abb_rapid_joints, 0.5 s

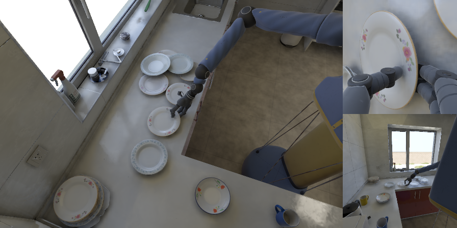R joints 64 53 -93 94 -27 -23 -90, 897 -293 32, 57 24 -78, -72 -31 -62, 0, tips 0 -5 174, 15 17 177, -15 16 177. Torso joints 856. Base. Camera 958 422 1253, -3 -51 -86, -99 10 -2
MoveAbsJ [64.3,52.6,-92.6,93.8,-26.7,-22.8,-89.6], vmax, fine, tool0;
g_MoveTo 0.0;
Set_thumb [0.0,-5.3,173.6];
Set_index [15.2,16.7,176.9];
Set_middle [-15.2,16.4,176.8];
Set_torso [855.9];
Set_base [0.0,0.0,0.0];

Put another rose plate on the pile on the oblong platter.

MoveAbsJ [54.7,57.4,-93.6,97.5,8.2,-19.7,-105.6], vmax, fine, tool0;
Set_thumb [0.0,13.7,162.0];
Set_index [15.2,-1.4,169.6];
Set_middle [-15.2,-1.2,169.1];
Set_torso [857.2];
